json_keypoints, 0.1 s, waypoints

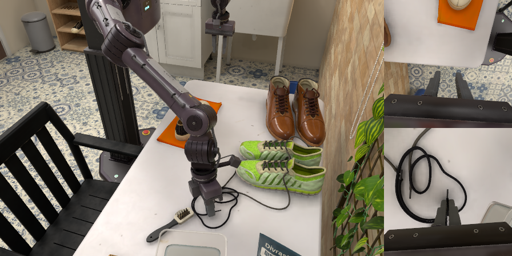R 553 -608 23, 16 -12 -98, 60 -77 20, 3. L 400 60 186, 0 0 -100, -100 0 0, 30. Camera 698 -1146 775, -26 73 -63, 95 32 -2
{"right": {"points": [533.3, -593.1, 140.3, 545.8, -598.7, 20.5, 560.0, -616.8, 25.1]}, "left": {"points": [400.5, 59.2, 306.5, 375.2, 59.6, 186.6, 425.1, 59.5, 186.4]}}

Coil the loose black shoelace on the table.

{"right": {"points": [533.8, -592.9, 140.3, 546.6, -599.6, 20.7, 558.4, -615.3, 24.5]}, "left": {"points": [399.7, 59.3, 306.8, 375.2, 59.4, 186.7, 425.2, 59.2, 187.0]}}
